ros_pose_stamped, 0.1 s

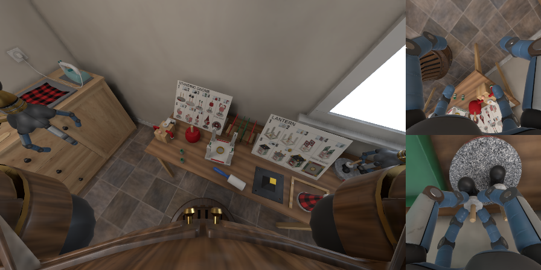R 382 -966 101, 13 -10 -99, 96 25 10, 30, tips 0 -25 177, 25 -1 179, 0 25 179, -25 -2 178. L 440 647 343, 0 0 -100, 45 89 0, 130, tips 0 75 179, 74 0 179, 0 -74 179, -75 0 179. Base. Head 0 57. Camera 103 -1 869, 54 0 -84, 0 -100 0
right_pose: {position: {x: 0.3823, y: -0.9662, z: 0.1005}, orientation: {x: 0.611, y: 0.787, z: -0.001, w: 0.080}}
right_gripper: {position: 0.0298}
right_thumb: {thumb_x: 0.0000, thumb_y: -0.0249, thumb_z: 0.1768}
right_index: {index_x: 0.0251, index_y: -0.0013, index_z: 0.1785}
right_middle: {middle_x: -0.0002, middle_y: 0.0246, middle_z: 0.1790}
right_ring: {ring_x: -0.0251, ring_y: -0.0021, ring_z: 0.1785}
left_pose: {position: {x: 0.4402, y: 0.6470, z: 0.3434}, orientation: {x: 0.232, y: 0.973, z: 0.000, w: 0.001}}
left_gripper: {position: 0.1296}
left_thumb: {thumb_x: 0.0000, thumb_y: 0.0749, thumb_z: 0.1790}
left_index: {index_x: 0.0744, index_y: 0.0000, index_z: 0.1790}
left_middle: {middle_x: 0.0000, middle_y: -0.0744, middle_z: 0.1790}
left_ring: {ring_x: -0.0745, ring_y: 0.0000, ring_z: 0.1789}
base: {forward: 0.0000, left: 0.0000, turn_left: 0.000}
head: {pan: -0.001, tilt: 0.993}

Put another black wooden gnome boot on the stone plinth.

right_pose: {position: {x: 0.3832, y: -0.9667, z: 0.0765}, orientation: {x: 0.611, y: 0.787, z: -0.002, w: 0.082}}
right_gripper: {position: 0.0147}
right_thumb: {thumb_x: 0.0000, thumb_y: -0.0173, thumb_z: 0.1728}
right_index: {index_x: 0.0166, index_y: -0.0018, index_z: 0.1745}
right_middle: {middle_x: -0.0013, middle_y: 0.0141, middle_z: 0.1741}
right_ring: {ring_x: -0.0142, ring_y: 0.0000, ring_z: 0.1735}
left_pose: {position: {x: 0.4400, y: 0.6470, z: 0.3432}, orientation: {x: 0.232, y: 0.973, z: 0.000, w: 0.001}}
left_gripper: {position: 0.1304}
left_thumb: {thumb_x: 0.0000, thumb_y: 0.0751, thumb_z: 0.1783}
left_index: {index_x: 0.0747, index_y: 0.0000, index_z: 0.1790}
left_middle: {middle_x: 0.0000, middle_y: -0.0747, middle_z: 0.1791}
left_ring: {ring_x: -0.0751, ring_y: 0.0000, ring_z: 0.1787}
base: {forward: 0.0001, left: 0.0000, turn_left: 0.000}
